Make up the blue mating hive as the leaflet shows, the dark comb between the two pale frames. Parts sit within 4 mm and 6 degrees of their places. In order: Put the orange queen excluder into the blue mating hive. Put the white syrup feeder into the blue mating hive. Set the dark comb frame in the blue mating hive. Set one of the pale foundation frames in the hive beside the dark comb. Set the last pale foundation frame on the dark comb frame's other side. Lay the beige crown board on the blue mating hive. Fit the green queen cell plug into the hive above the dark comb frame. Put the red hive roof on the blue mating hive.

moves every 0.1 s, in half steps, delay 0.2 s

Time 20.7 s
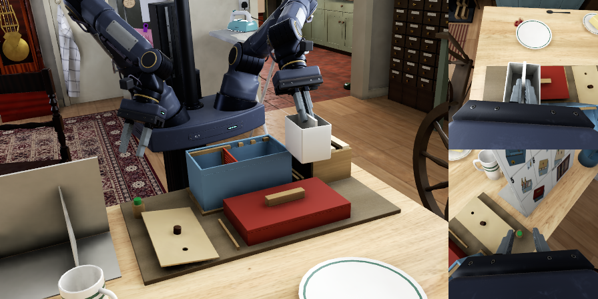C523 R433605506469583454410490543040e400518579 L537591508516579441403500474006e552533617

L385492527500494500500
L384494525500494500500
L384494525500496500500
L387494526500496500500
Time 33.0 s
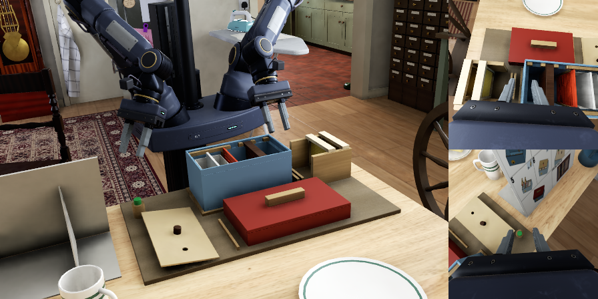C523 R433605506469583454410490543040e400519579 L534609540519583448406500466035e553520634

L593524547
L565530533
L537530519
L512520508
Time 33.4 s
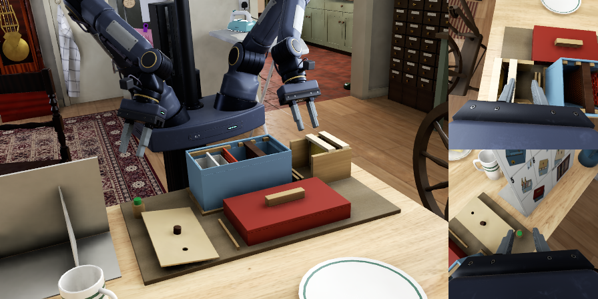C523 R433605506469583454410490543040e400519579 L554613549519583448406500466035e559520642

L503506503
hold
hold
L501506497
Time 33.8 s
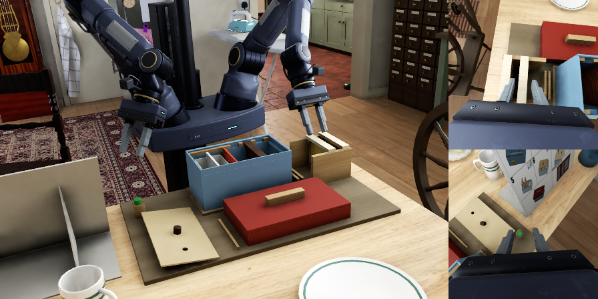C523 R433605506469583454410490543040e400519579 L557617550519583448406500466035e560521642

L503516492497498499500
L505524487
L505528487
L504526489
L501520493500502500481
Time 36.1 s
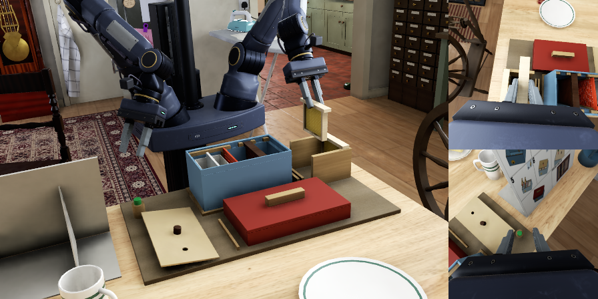C523 R433605506469583454410490543040e400519579 L553594544519583448406500466021e557517646

L388490460
L389492462
L390492463
L392492464
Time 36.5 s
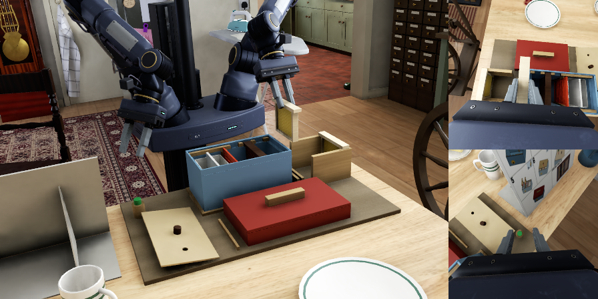C523 R433605506469583454410490543040e400519579 L531591536519583448406500466021e549518635

L400492466
L426500476
L457508486
L482508495
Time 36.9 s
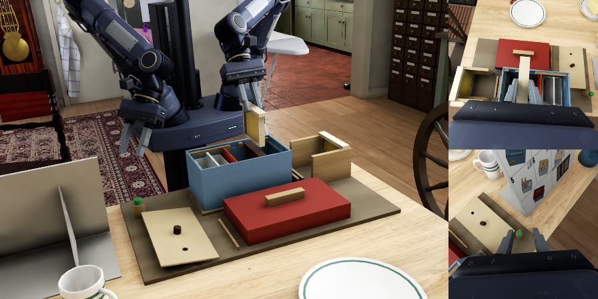C523 R433605506469583454410490543040e400518579 L509590528519583448406500466021e538521623

L496502500
hold
hold
hold
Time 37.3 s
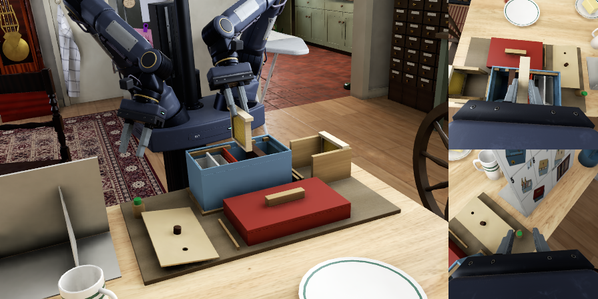C523 R433605506469583454410490543040e400518579 L503591526519583448406500466021e534522619

L502516504
L503536503502500499500
L503566503
L502586504
L500592504
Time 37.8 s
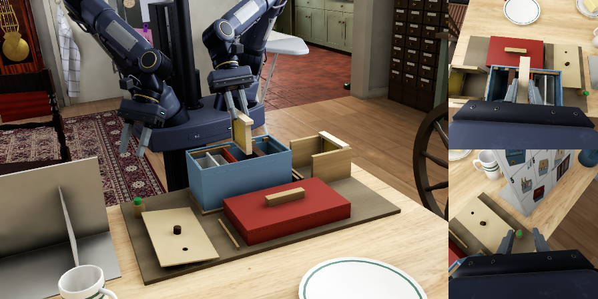C523 R433605506469583454410490543040e400518579 L503595526519583448406500466021e534523618

L502582504
L502558504
L501538502
L501526502
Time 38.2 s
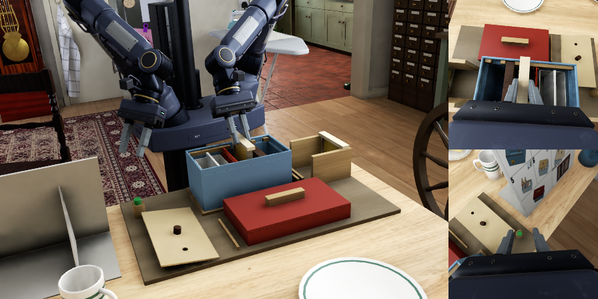C523 R433605505469583454410490543040e400518579 L503614526519583448406501466021e533529612

L499522503
hold
hold
L502498504501502502500
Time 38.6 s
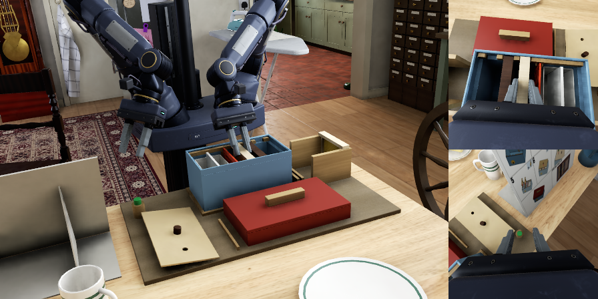C523 R433605506469583454410490543040e400518579 L503620526519583448406501466021e532530610

hold
hold
L501500502500500500510
L501500502500500500506
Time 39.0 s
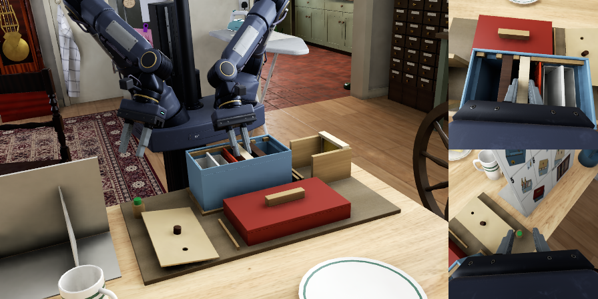C523 R433605506469583454410490543040e400518579 L503620526518584448406500467021e533530610

hold
hold
L501496502
L501482502
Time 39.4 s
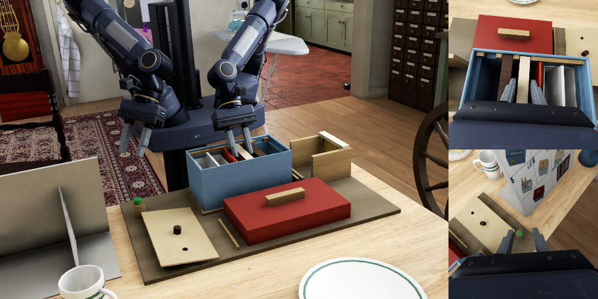C523 R433605505469583454410490543040e400518579 L503620526518584448406500467031e533530610

L502464504
L507446506
L516440511500500500508
L544452520
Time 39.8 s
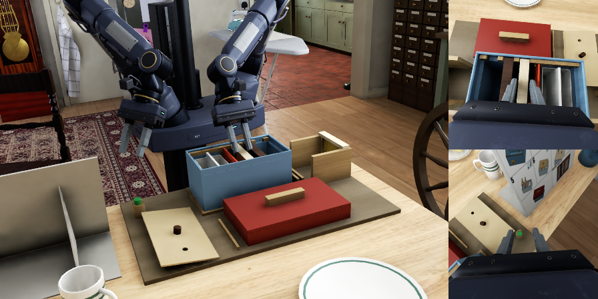C523 R433605505469583454410490543040e400518579 L503616526518584448406500467027e533529611

L572472534
L595490541
L601502545
L603508546
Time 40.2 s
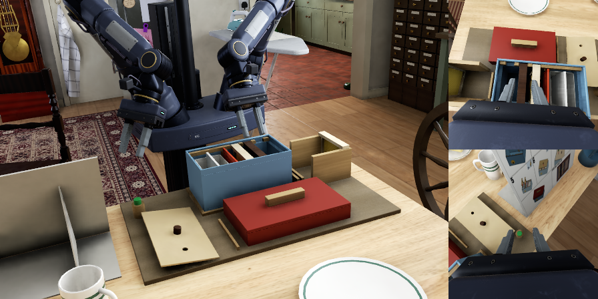C523 R433605506469583454410490543040e400518579 L514607531518584448406500467035e539524619

L604508548500498500500
L604508548
L604508548
L603508546
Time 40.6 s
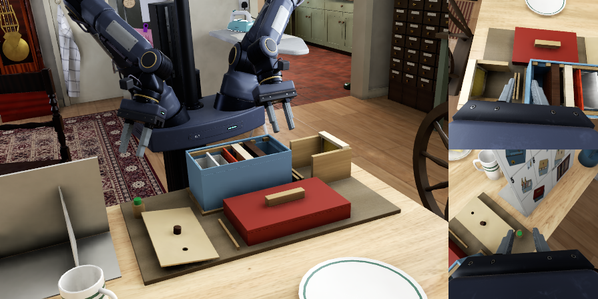C523 R433605506469583454410490543040e400519579 L535609540519584448406500466035e550521631

L601510545
L599516546
L593522542
L563526529
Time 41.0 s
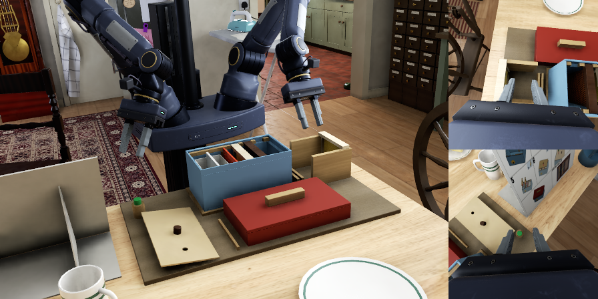C523 R433605506469583454410490543040e400519579 L559612550519584448406500466035e560520645

L533528516
L510518507
hold
L499498503
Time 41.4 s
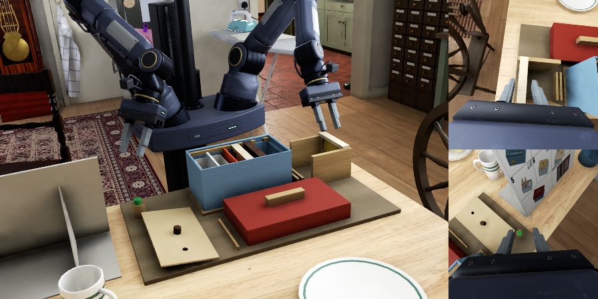C523 R433605506469583454410490543040e400519579 L568617554519584448406500466035e563521647

hold
L500500500
L503510492502500499500
L506520484
L506526484
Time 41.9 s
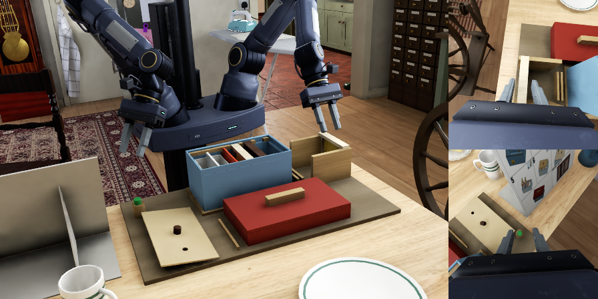C523 R433605506469583454410490543040e400519579 L568618553519584449406500466035e564522646

L505522487500500500481
L501514493
L501506497
hold
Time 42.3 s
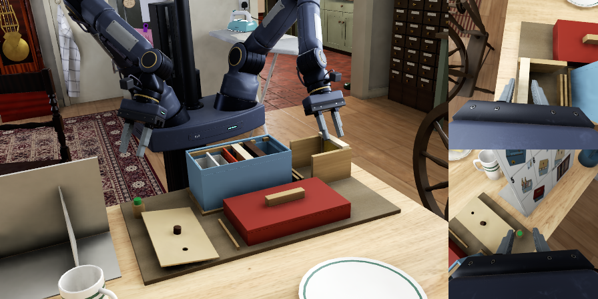C523 R433605506469583454410490543040e400518579 L569622550519584450406501466025e565525641

hold
hold
L501500502500500500492
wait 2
L499484503
L499464503
L498430501
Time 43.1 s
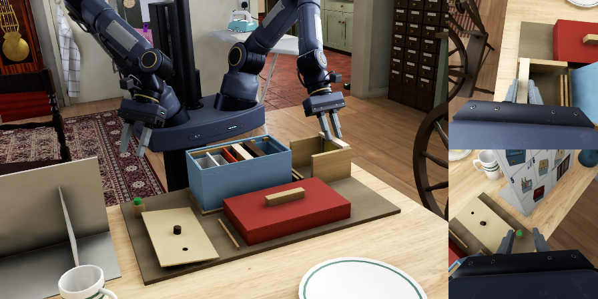C523 R433605506469583454410490543040e400519579 L569622550519584450406501466021e565525642

L501404502
L499392503
L498392501
L488404497
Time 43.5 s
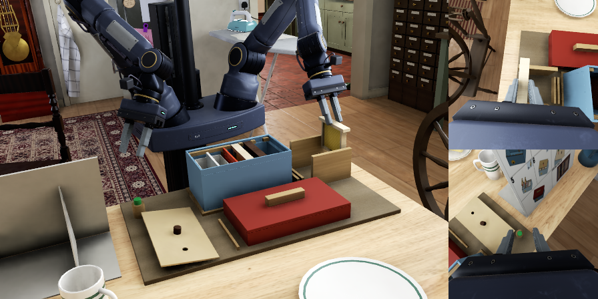C523 R433605506469583454410490543040e400518579 L569605550519584450406501466021e563520650

L475426493
L444452481
L416470469
L396488463
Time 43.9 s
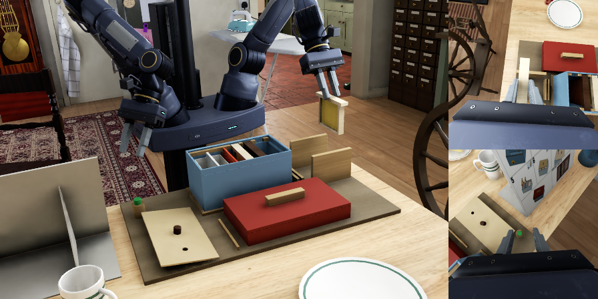C523 R433605506469583454410490543040e400519579 L566590549519584450406501466021e561517653

L393496462498500501500
L392498463
L392498464
L397498465
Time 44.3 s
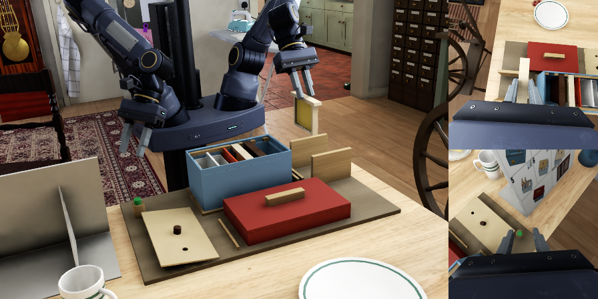C523 R433605506469583454410490543040e400519579 L545588541519584449406500466021e556517645

L402500467
L426506476
L458512488
L483510497498500501500
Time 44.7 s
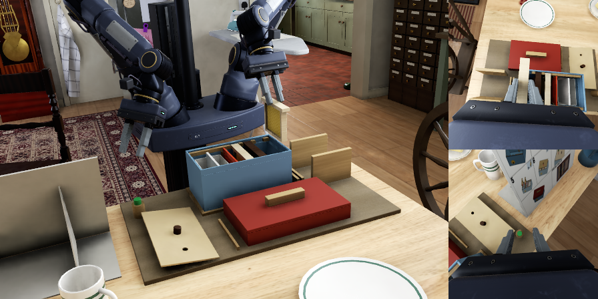C523 R433605505469583454410490543040e400519579 L523588533519584449406500466021e546518631

hold
hold
hold
hold
L503514501
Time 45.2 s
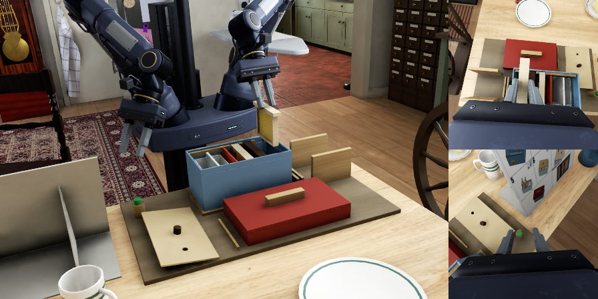C523 R433605506469583454410490543040e400518579 L521590533518584449406500466021e545519629

L503534503
L503566503
L501586502
L499590503
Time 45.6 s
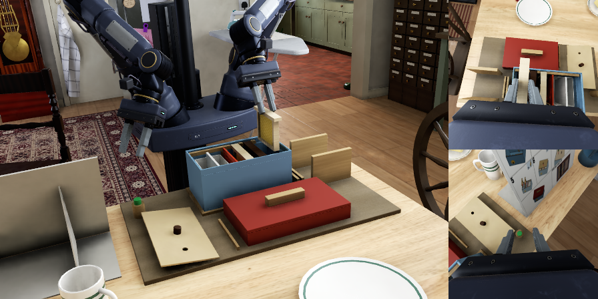C523 R433605506469583454410490543040e400518579 L521597532518584449406500466021e545520627

L499580503500502500500
L500562504
L502538504
L500524504
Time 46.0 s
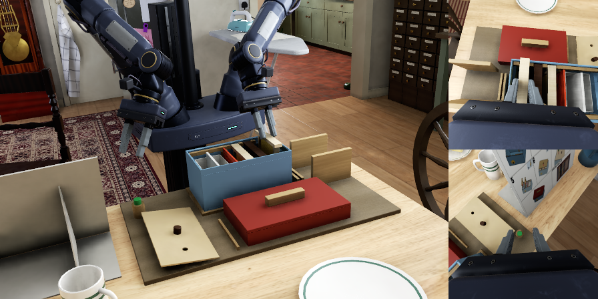C523 R433605505469583454410490543040e400519579 L521612532518584449406500467021e545524622

L501520502
L501514502
hold
hold
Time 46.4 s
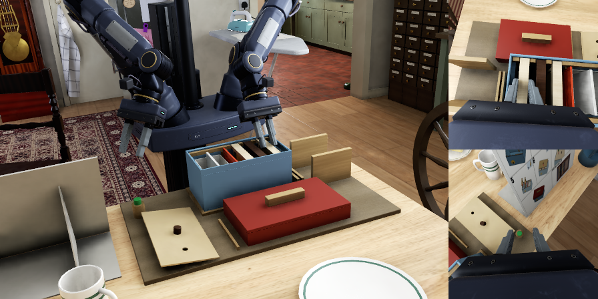C523 R433605506469583454410490543040e400518579 L521618532518584449406500467021e544526619

L501500502500500500510
L501500502500500500507
hold
hold
R503498501 L501494502
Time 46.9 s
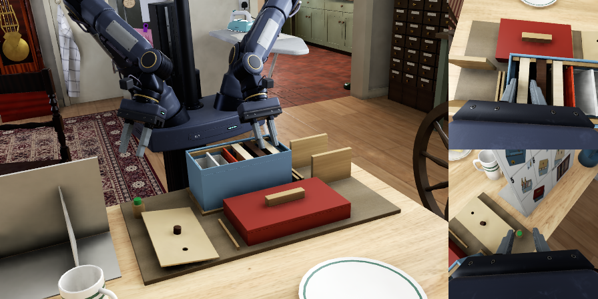C523 R433605506469583454410490543040e400519579 L521618532518584449406500467031e544526619

R509506491 L499482503
R519516479 L502468504
R534530459 L515456509
R549540443 L534452518500500500540
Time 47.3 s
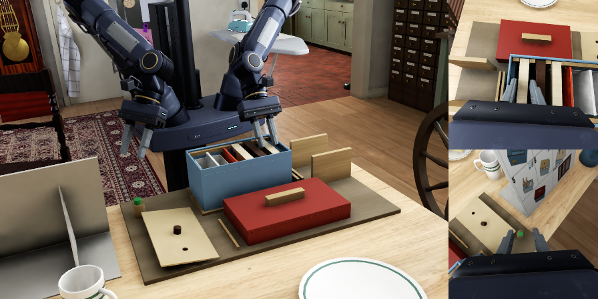C523 R434607504469583454410490543040e401519578 L521616532518584449406500467028e544526620

R560552432 L563456529502500499540
R561552429 L583472540502500499540
R562552427 L596482545500498500540
R562554427498500501500 L599488546501498502531
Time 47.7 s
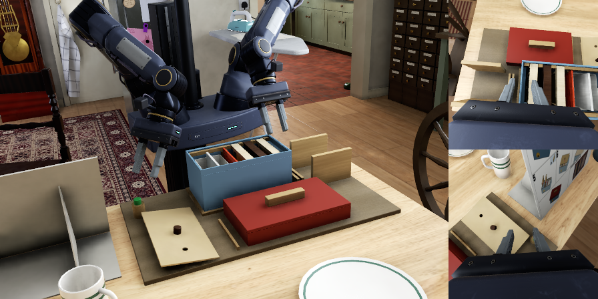C523 R446617490469583454410490543040e410532561 L532607537519584449406501467049e551521630

R557558431 L596490545
R548558441 L587492543
R533550461 L567492534502500499500
R518536481 L542494521
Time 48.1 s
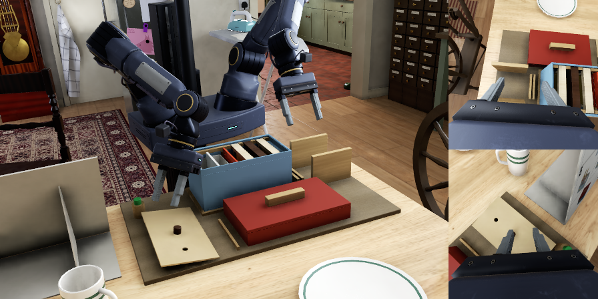C523 R457630476468583455411489543040e422547549 L552605546518585450406500466080e558519643

R506518493 L519496509
hold
L499498503
R499498503
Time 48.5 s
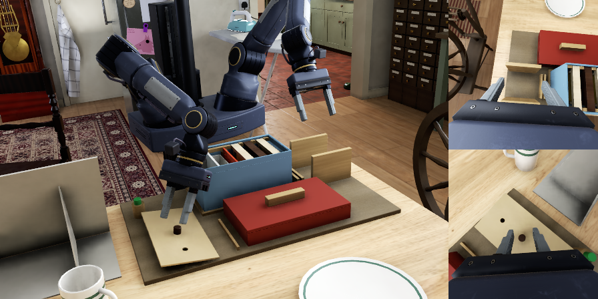C523 R460635473468583454410490543040e425552547 L558605549518585451406501466080e560519646

R499502503
R501514502501502497500
R505528502505502496500
R503534503
R499530503502500499469
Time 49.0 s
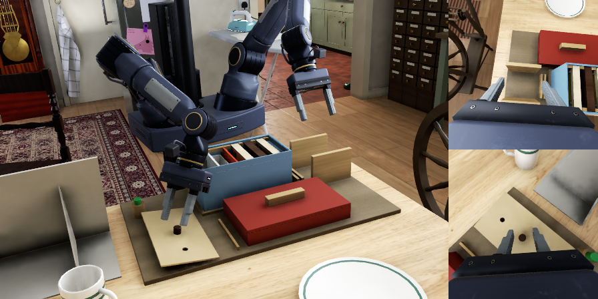C523 R460638473469584455411490544040e425554546 L558605549519585451406501466080e560519646

R496518502
hold
hold
hold
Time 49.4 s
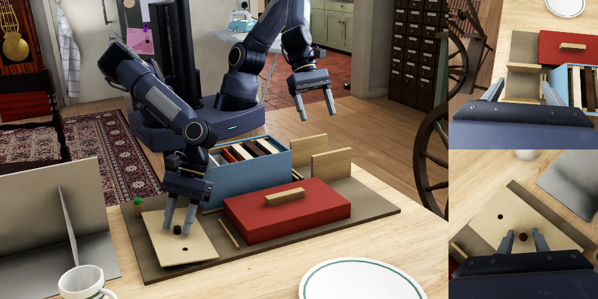C523 R460642473469584456411490544035e426556545 L558605549519585451406501466080e560519646

hold
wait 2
R501482502
R501460502
R501424502500494500500
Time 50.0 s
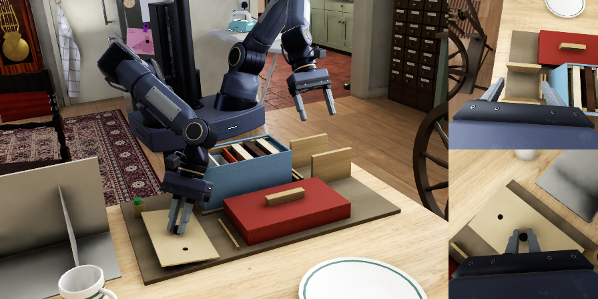C523 R460642473469584456411490544017e426556545 L558605549519585451406501466080e560519646

R502398504502484499500
R509388511501472497500e460444529
R520386522503460497500
R534402542503448497500
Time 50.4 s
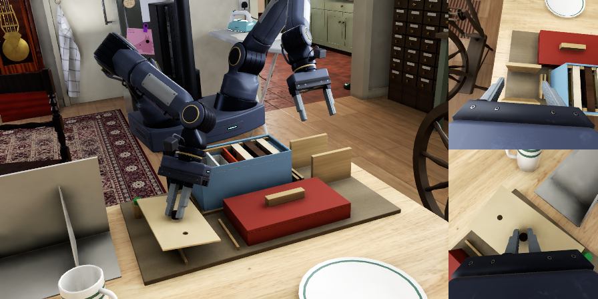C523 R461626473473585454407491537017e420545550 L558605549519585451406501466080e560519646

R550412559503440497500
R562438575505436496500
R565462583505438496500
R570480589505438498500
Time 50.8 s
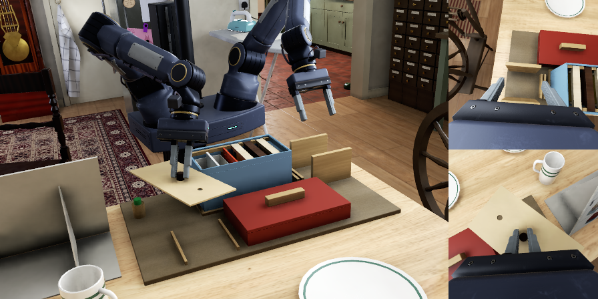C523 R469607482494586449400493500017e411534559 L558605549519585451406501466080e560519646

R572490595505436498500
R570496594507438497500
R567500593507438497500e481510495
R564506590506438499500e487520486
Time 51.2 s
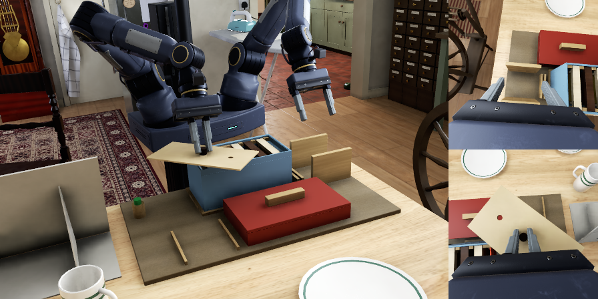C523 R483603500517588455410495456017e406530563 L558605549519585451406501466080e560519646

R560512587507436501500
R550516574507444501500
R542520560504450500500
R526524539502466499500
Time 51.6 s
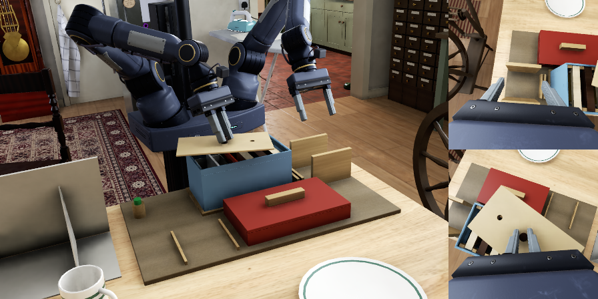C523 R496604518534589471438498422017e404535560 L558605549519585451406501466080e560519646

R513522525502478499500
R505512511502490499500
hold
hold
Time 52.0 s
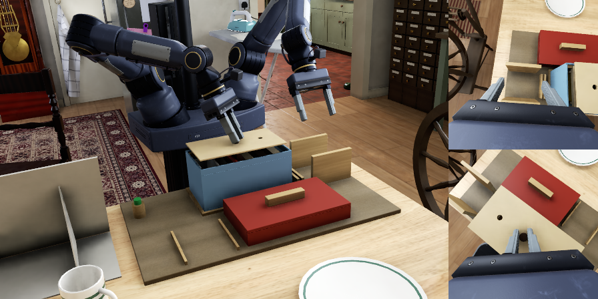C523 R501609525539590480456500410017e404538557 L558605549519585451406501466080e560519646

hold
hold
hold
R500498500
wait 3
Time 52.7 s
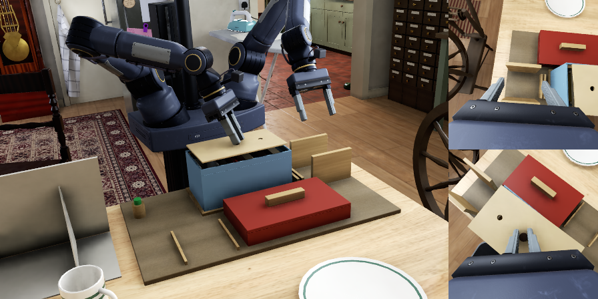C523 R501609525540590481457500410017e404539557 L558605549519585451406501466080e560519646

R501502502500502500500
R502508504500504500500
R502514504502504499500
R500518504501504497500
R499520503
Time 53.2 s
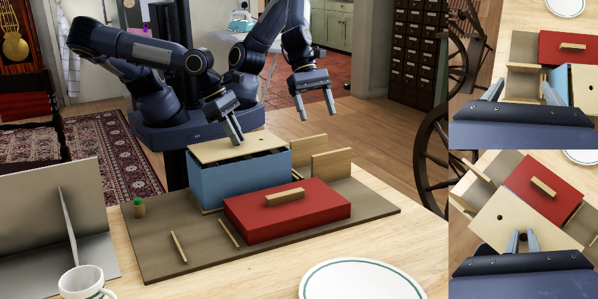C523 R501610525540590481456500410017e404539557 L558605549519585451406501466080e560519646

R499518503
R498510501
hold
R498500501
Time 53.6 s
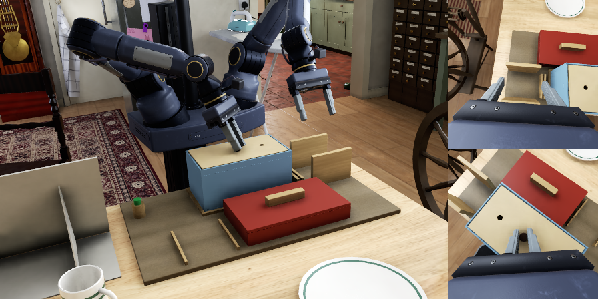C523 R502615526540590481454501411017e405540556 L558605549519585451406501466080e560519646

hold
R501500502501500502519
hold
R499500503500500500500
hold
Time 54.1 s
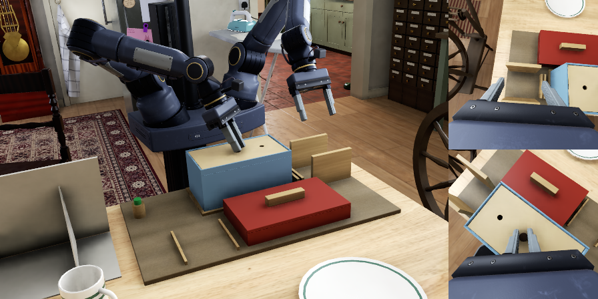C523 R501615526540590481454501411017e405540556 L558605549519585451406501466080e560519646

hold
hold
R500496500
R500484500
R496470500500502500500
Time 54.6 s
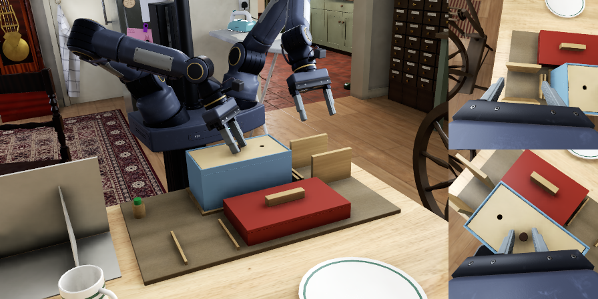C523 R501615526540590481454501411036e405540556 L558605549519585451406501466080e560519646

R481462497498508501500
R463464490497516499500
R440480483497526499500
R421496476497534497500
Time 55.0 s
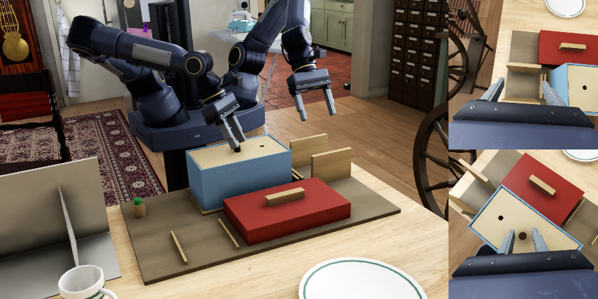C523 R499609525539590479451500413036e402536559 L558605549519585451406501466080e560519646

R412506473497538497500
R407510473497540499500e464474542
R410512474497538499500
R409512472497538499500
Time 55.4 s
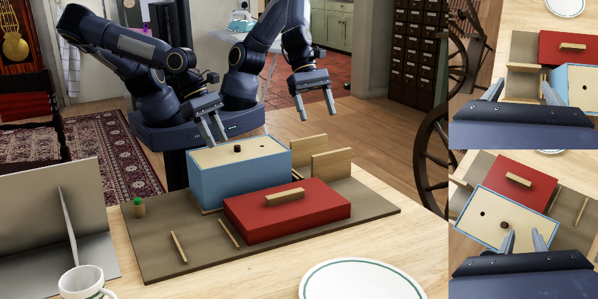C523 R485608520535588469434500425036e396531567 L558605549519585451406501466080e560519646

R409510472495540498500
R411510476495540498500
R411514476497538499500
R407516473497538499500
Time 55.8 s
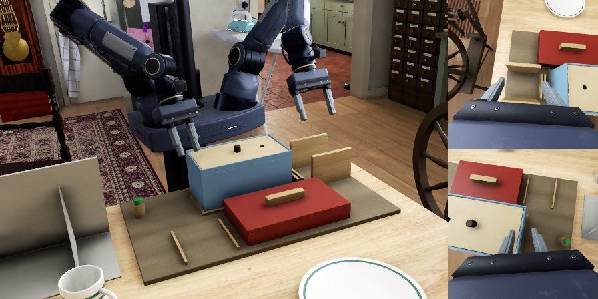C523 R467611514526587459416500446036e391526575 L558605549519585451406501466080e560519646

R407526473497540499500
R411534476495538498500e491502504
R421548480496534500500
R431560482497528499504
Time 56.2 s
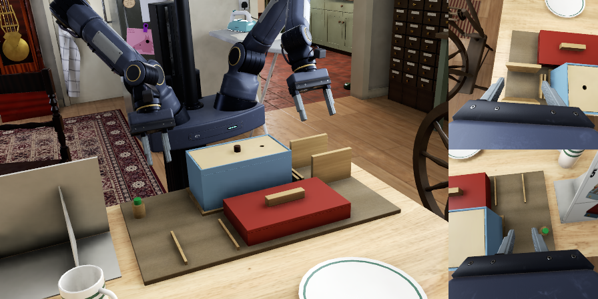C523 R446616508513586451403500475036e389522581 L558605549519585451406501466080e560519646

R458556490497518499500
R481542497
R496522502
hold
